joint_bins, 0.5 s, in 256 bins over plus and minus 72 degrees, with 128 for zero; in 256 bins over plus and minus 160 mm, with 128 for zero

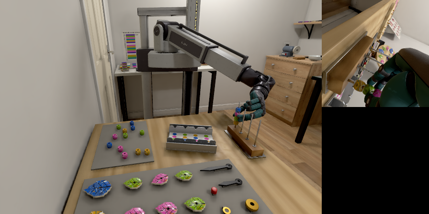R joints -42 70 186 -80 -76 29, 668 262 78, 22 -92 -31, 97 23 1, 12, tips 15 34 121, 23 62 123, 6 61 123, -8 29 70, -16 30 61. Torso joints 683. Camera 1247 -14 372, -92 -3 -40, -2 100 -2

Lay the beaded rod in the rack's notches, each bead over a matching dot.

128 129 127 128 128 127 0 128 128 128 128 128 128 128 128 128 128 127 125 127 129 127 128
